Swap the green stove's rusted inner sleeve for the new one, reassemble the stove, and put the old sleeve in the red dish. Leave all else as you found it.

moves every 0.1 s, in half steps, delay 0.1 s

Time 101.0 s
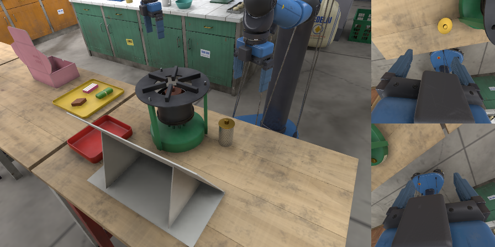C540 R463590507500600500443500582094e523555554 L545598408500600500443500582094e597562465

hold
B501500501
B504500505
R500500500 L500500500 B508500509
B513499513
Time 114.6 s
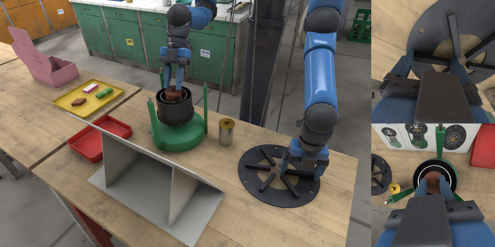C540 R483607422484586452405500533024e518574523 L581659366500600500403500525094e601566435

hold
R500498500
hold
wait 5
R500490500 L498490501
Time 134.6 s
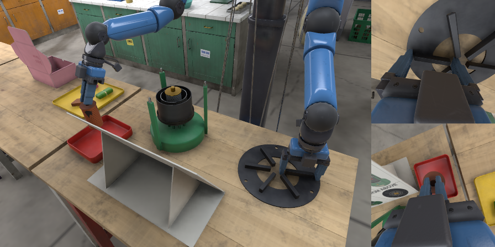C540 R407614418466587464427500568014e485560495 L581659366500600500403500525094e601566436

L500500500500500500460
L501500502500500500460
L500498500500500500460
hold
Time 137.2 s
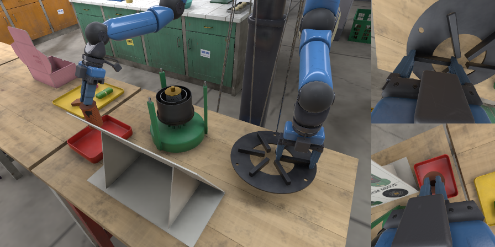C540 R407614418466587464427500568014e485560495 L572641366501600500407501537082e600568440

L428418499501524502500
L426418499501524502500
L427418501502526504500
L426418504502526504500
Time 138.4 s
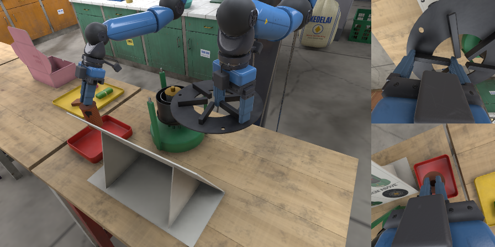C540 R407614418466587464427500568014e485560495 L523594371501600499447502585082e575555430

L421474551504536503500
L423482557503536501500
L423488561503534501500
L426494567503534501500
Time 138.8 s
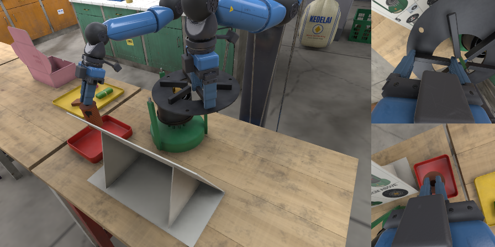C540 R407614418466587464427500568014e485560495 L505590382501600499472501596082e566551432

L429498572501534502500
L431502577501534502500
L435508575503532501500
L447512563503526501500
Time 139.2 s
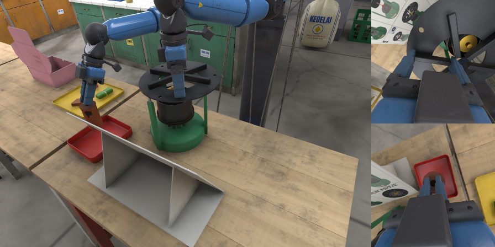C540 R407614418466587464427500568014e485560495 L489591398501600498498502600082e558548439

L461516547503520501500
L478516527503512501500
L493512513
L500504504
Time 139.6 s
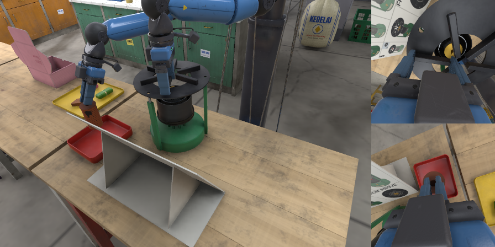C540 R406614418466587464427500568014e485560495 L482595407500600498511502599082e553546443

hold
hold
L501496502504500500500
hold
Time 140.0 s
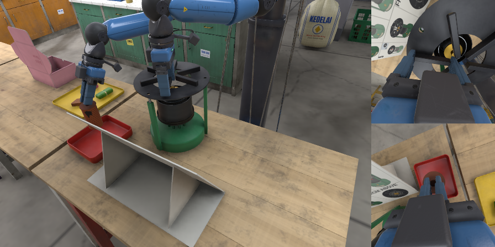C540 R407614418466587464427500568014e485560495 L482596407500600499511501599082e553546443

hold
hold
L503500501
L501506502
L501510502
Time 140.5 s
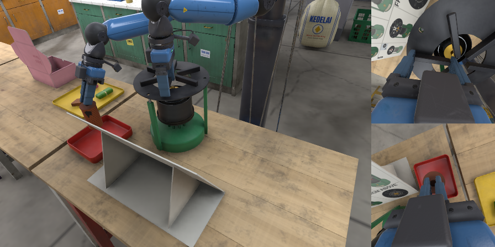C540 R407614418466587464427500568014e485560495 L482596407500600500511500599082e553546443

L501510502
L504512503
L501512502
L501510502
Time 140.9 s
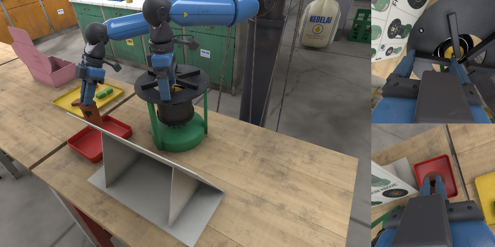C540 R407614418466587464427500568014e485560495 L482600407500600500511500599082e553546443

L501506502
L501502502
L501498502
hold
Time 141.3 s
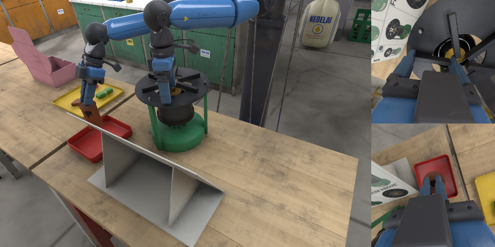C540 R407614418466587464427500568014e485560495 L482602407500600500511500599082e553546443

hold
hold
hold
L504496503
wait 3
L501500502500500500512
hold
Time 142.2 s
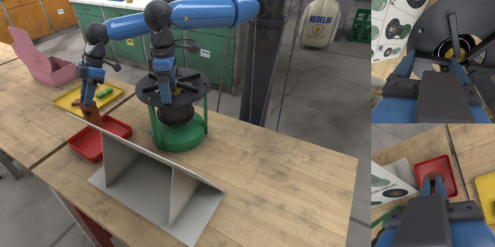C540 R407614418466587464427500568014e485560495 L482602407500600500511500599082e553547443

hold
hold
hold
hold
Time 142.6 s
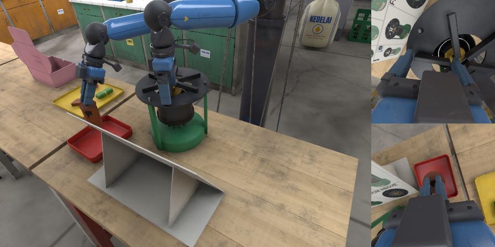C540 R407614418466587464427500568014e485560495 L482603407500600500511500599094e553547443

hold
hold
R503508501 L500490500
R504522503 L502478499
R504538503 L502460495501500502500
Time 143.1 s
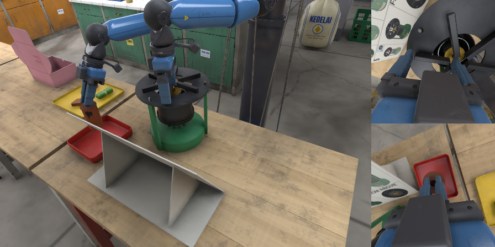C540 R407616418466587464427500568014e485560495 L482601407500600500511500599094e553547443

R504550503 L503444487502500504500
R504554503 L507436470502500508500
R503552501 L514440453501500511500
R503542501 L528456436501500511500
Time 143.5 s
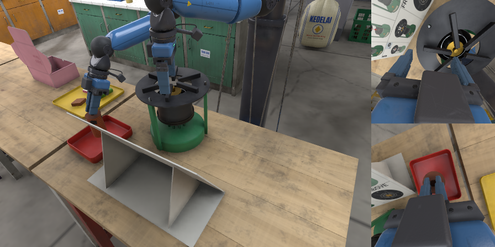C540 R407627419466587464427500568014e484559495 L483589402496600501511500599094e554546441

R502532499 L542472427501500511500
R501520502 L549488428500500509500
R501510502 L546500436502502508500
L536504455501500506500
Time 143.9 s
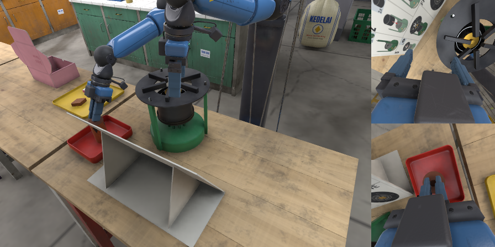C540 R407633419466587464427500568014e483558493 L492584387488599501511500599094e559547434

L524502472500500504500
L512502487
hold
hold
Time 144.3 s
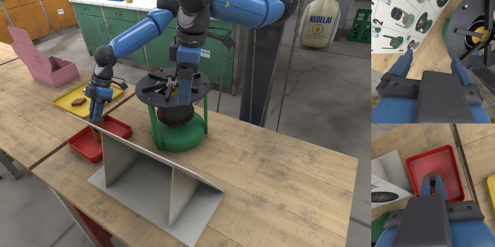C540 R408634419466586463427500568014e483558493 L496585381485599502511500599094e563548431

hold
R500500500502500499522
hold
R500500500500500500500
